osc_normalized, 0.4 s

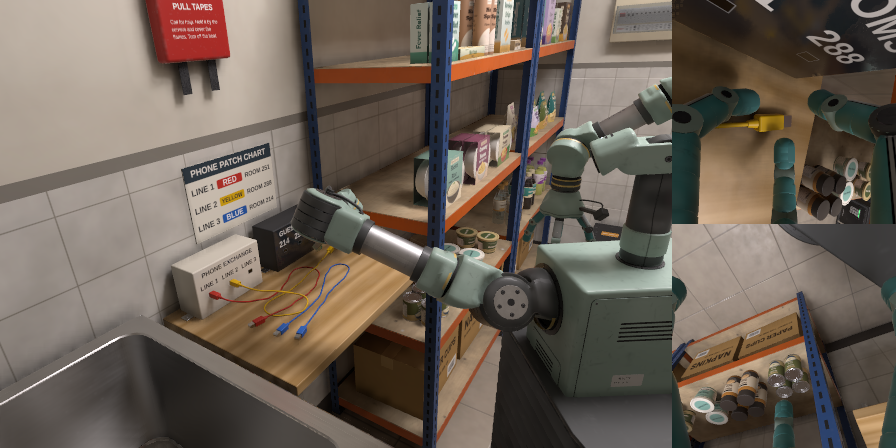R 313 -9 115, 0 0 -100, 0 100 0, 142, tips 0 -82 147, 71 41 147, -71 41 147. L 579 553 45, 67 26 -69, 65 25 72, 42, tips 0 29 147, 25 -14 147, -25 -14 146. Base. Camera -623 483 600, 92 3 -39, 1 -100 -6

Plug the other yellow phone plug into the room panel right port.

[0.000, 0.000, 0.000, 0.000, 0.000, 0.000, -1.00, 0.000, 0.000, 0.000, 0.000, 0.000, 0.000, 0.000, 0.000, 0.000, 0.010, -0.012, -0.011, 0.036, -0.015, -0.167, 0.50, 0.000, -0.032, 0.000, -0.034, 0.022, 0.003, 0.027, 0.017, 0.000, 0.000, 0.000, 0.000]
